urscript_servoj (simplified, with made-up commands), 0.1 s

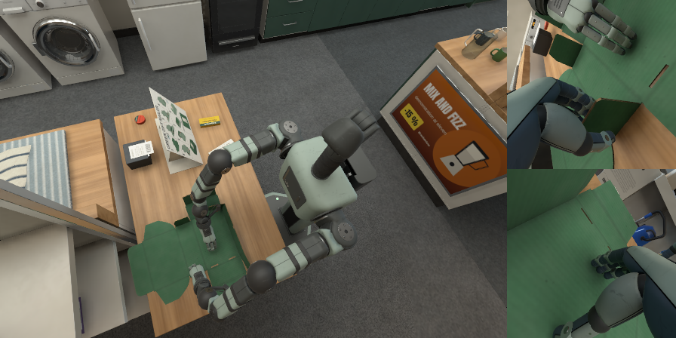R joints 101 -9 4 79 -36 -11 -73, 481 8 13, 6 3 -100, -2 100 3, 81, tips 13 -9 102, 18 89 104, 3 90 106, -11 90 102. L joints 102 3 -13 65 -53 -16 -71, 576 144 59, 21 1 -98, -4 100 0, 25, tips 13 -19 105, 18 -57 106, 3 -57 105, -10 -57 102. Torso joints 771. Base. Camera 452 197 1197, -23 -35 -91, -93 36 9
right: servoj([1.7687, -0.1531, 0.0704, 1.3736, -0.6300, -0.1843, -1.2682])
right: rq_move(0)
right: set_thumb([0.013, -0.009, 0.102])
right: set_index([0.018, 0.089, 0.104])
right: set_middle([0.003, 0.090, 0.106])
right: set_ring([-0.011, 0.090, 0.102])
left: servoj([1.7744, 0.0545, -0.2355, 1.1321, -0.9243, -0.2795, -1.2457])
left: rq_move(176)
left: set_thumb([0.013, -0.019, 0.105])
left: set_index([0.018, -0.057, 0.106])
left: set_middle([0.003, -0.057, 0.105])
left: set_ring([-0.010, -0.057, 0.102])
set_torso([0.771])
set_base([0.000, 0.000, 0.0000])

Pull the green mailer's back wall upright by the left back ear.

right: servoj([1.7368, -0.1712, 0.0664, 1.3400, -0.5928, -0.1967, -1.2488])
right: set_thumb([0.013, -0.007, 0.102])
right: set_middle([0.001, 0.088, 0.108])
left: servoj([1.7617, 0.0595, -0.2298, 1.1101, -0.9232, -0.2885, -1.2397])
left: rq_move(206)
left: set_thumb([0.013, -0.024, 0.105])
left: set_index([0.018, -0.051, 0.106])
left: set_middle([0.003, -0.052, 0.105])
left: set_ring([-0.010, -0.052, 0.102])
set_torso([0.770])
set_base([0.000, 0.000, 0.0002])
